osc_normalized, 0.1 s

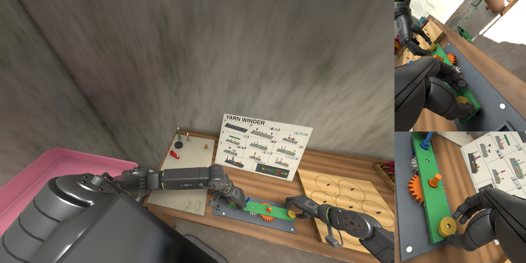R 447 -242 68, 0 0 -100, 48 88 0, 26, tips 12 20 105, 20 58 105, 5 58 105, -8 34 56, -18 33 50. L 348 -15 66, 0 0 -100, -19 98 0, 25, tips 14 -21 104, 20 -58 105, 5 -59 105, -8 -34 55, -18 -33 50. Base. Camera 122 38 700, 61 34 -72, 49 -87 0

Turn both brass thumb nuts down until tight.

[-0.023, -0.031, 0.001, 0.000, 0.000, 0.000, 0.40, 0.000, 0.000, 0.000, 0.000, 0.000, 0.000, 0.000, 0.000, 0.000, 0.000, 0.000, 0.000, 0.000, 0.000, 0.000, -0.005, 0.042, 0.001, 0.000, 0.000, 0.000, 0.39, 0.000, 0.000, 0.000, 0.000, 0.000, 0.000, 0.000, 0.000, 0.000, 0.000, 0.000, 0.000, 0.000, 0.000, 0.000, 0.000, 0.000, 0.000]
